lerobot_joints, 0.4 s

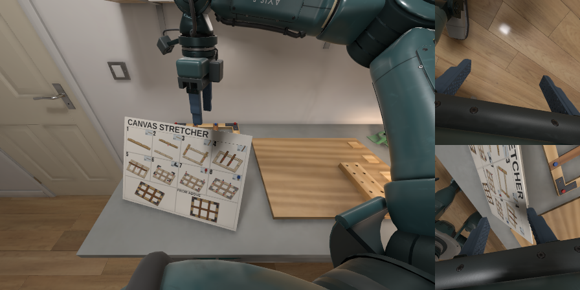R joints 124 30 -99 93 -60 97 8, 437 -111 1170, 1 0 -100, 81 -58 0, 60. L joints -15 31 -53 41 -146 8 -154, 21 369 402, 1 -1 -100, -1 100 -1, 110. Torso joints 402. Base. Head -20 39. Camera 110 -30 1340, 73 -27 -63, -34 -94 0
{"right_j1.pos": 124.2, "right_j2.pos": 29.8, "right_j3.pos": -99.0, "right_j4.pos": 92.7, "right_j5.pos": -60.4, "right_j6.pos": 96.8, "right_j7.pos": 7.8, "right_grip.pos": 54, "left_j1.pos": -15.5, "left_j2.pos": 30.9, "left_j3.pos": -53.3, "left_j4.pos": 41.3, "left_j5.pos": -146.1, "left_j6.pos": 8.2, "left_j7.pos": -154.0, "left_grip.pos": 100, "t1.pos": 401.7, "forward.pos": 0.0, "left.pos": 0.0, "turn_left.pos": 0.0, "pan.pos": -20.0, "tilt.pos": 39.2}

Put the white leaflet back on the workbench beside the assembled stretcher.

{"right_j1.pos": 128.0, "right_j2.pos": 45.2, "right_j3.pos": -100.1, "right_j4.pos": 102.8, "right_j5.pos": -60.4, "right_j6.pos": 101.0, "right_j7.pos": 3.5, "right_grip.pos": 54, "left_j1.pos": -15.0, "left_j2.pos": 30.7, "left_j3.pos": -54.1, "left_j4.pos": 40.6, "left_j5.pos": -145.3, "left_j6.pos": 7.8, "left_j7.pos": -154.2, "left_grip.pos": 100, "t1.pos": 402.7, "forward.pos": 0.0, "left.pos": 0.1, "turn_left.pos": 0.0, "pan.pos": -19.9, "tilt.pos": 39.3}
